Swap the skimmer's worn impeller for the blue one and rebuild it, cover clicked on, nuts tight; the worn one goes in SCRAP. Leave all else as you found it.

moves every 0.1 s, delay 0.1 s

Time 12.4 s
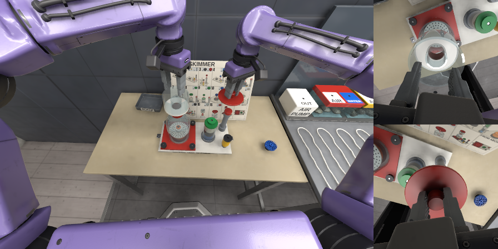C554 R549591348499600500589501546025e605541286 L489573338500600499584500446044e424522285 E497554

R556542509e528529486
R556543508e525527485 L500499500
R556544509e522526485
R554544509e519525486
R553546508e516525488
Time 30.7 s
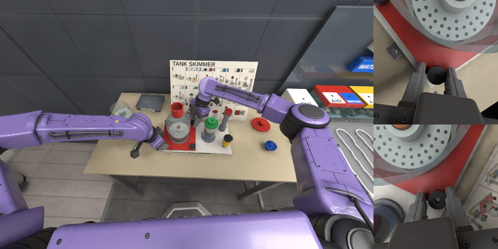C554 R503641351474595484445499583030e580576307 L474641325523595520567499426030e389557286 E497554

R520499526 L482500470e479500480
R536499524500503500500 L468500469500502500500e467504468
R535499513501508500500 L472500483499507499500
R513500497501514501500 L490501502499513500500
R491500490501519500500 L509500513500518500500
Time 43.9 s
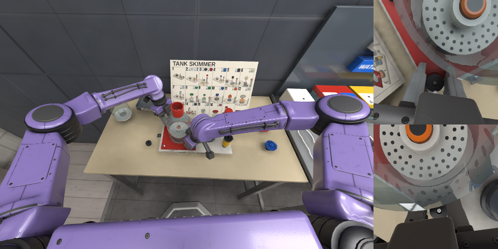C554 R501642325480595522574500568031e593564302 L477641352524595481437500422030e411569300 E497554

R531499468e534501480 L465499526
R519499472 L476500526
R494500492 L504500510
R472500517 L532500488
R470500532 L533501474e499496500
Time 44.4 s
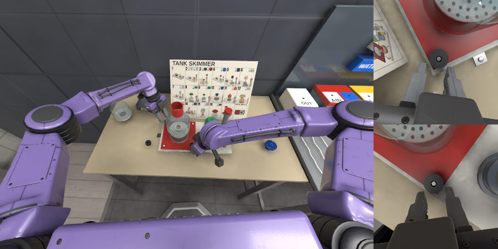C554 R505641319480595523574499567032e596563300 L471641358523595480437499422032e412570301 E497554

R483500529 L524500472
R507500508e508504496 L497500490
R530500483e532504482 L469499512
R531499468 L464499526
R519499471 L476500526
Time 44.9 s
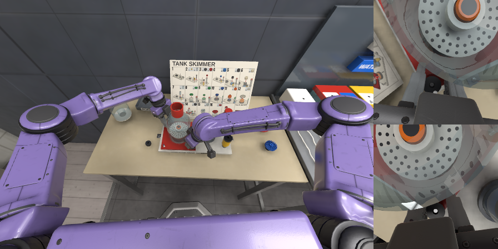C554 R506641321478595522573501568032e599564298 L473641355525595481438501422032e410570299 E497554

R495500493 L504500510
R471500517 L531500489
R469500532e470502518 L533500474
R483500528 L524500472
R507500508 L497500489
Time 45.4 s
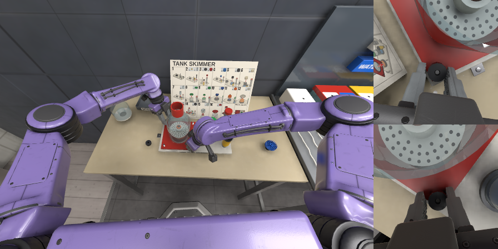C554 R502641324480595523574499567031e592564302 L476641354524595480437499422030e412568301 E497554

R530499483 L469499512
R531499468 L464499526e498507500
R519499472e518499489 L476500526e509509505
R495500492e492501505 L504501510e512505506
R471501517e470502518 L531500488e512497504
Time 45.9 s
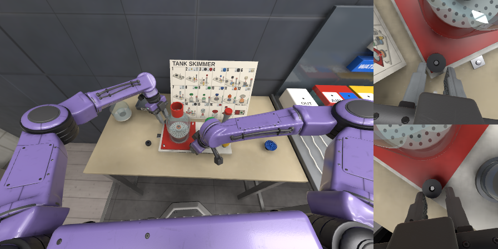C554 R508641317479595523573500568031e599564298 L469641360525595481438500422030e412571301 E497554

R470500532e469502518 L533500474e501494500
R483500528 L524499472e489495496
R508500508 L497499490
R530500483e531501482 L470500512
R531500468e533502480 L464500526
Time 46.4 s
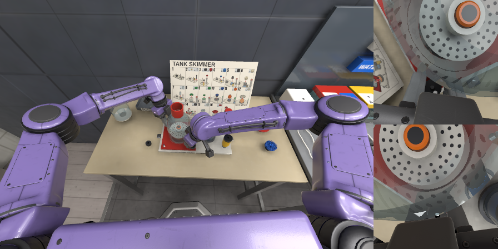C554 R503642324479595522574501568032e595564300 L476641352525595481438501422032e410570299 E497554

R518499472 L476500526
R494500493 L503501510
R470500517 L530501488
R470500532 L534501474
R484500527 L524500472
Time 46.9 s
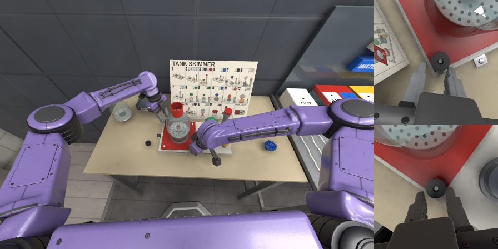C554 R503641323480595523574499567032e594563302 L475641355523595480437499422031e413569301 E497554

R508500507e508504496 L496500489
R531499483e533504481 L470499512
R530499468500504500500 L465499526
R515500471501511499500 L478501527499501501500
R497500490501518499500 L498501512499506501500
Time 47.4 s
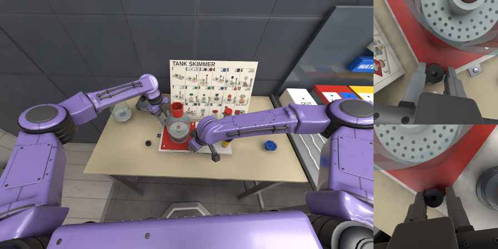C554 R508640318479595523575501566031e600563298 L469640358525595481438501422030e411570300 E497554

R487501508500522499500 L514501494500513501500
R489500519500519500500e478497512 L514501485500515501500
R494499514500512500500e487500507 L510500486
L504500494500505500500
hold
